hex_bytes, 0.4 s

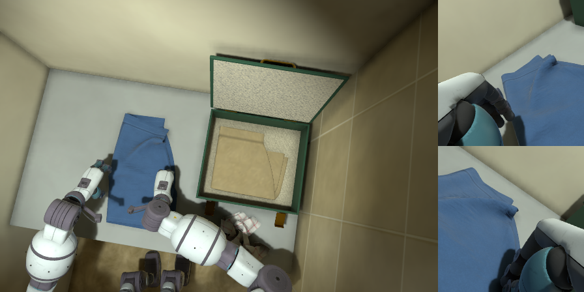R -220 1305 48, 0 100 1, 16 -1 99, 0, tips 21 52 153, 29 63 155, 7 59 154. L -448 1210 49, 1 100 0, -16 0 -99, 66, tips 21 -15 153, 30 -101 155, 6 -101 155. Base. Camera 1330, 0 99 15, 100 0 0

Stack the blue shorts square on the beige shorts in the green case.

81B7FD7627E58058006E57D64B588F809AC08687FCA6A83581D7899238008008006A0800800800800800800800800800800800800
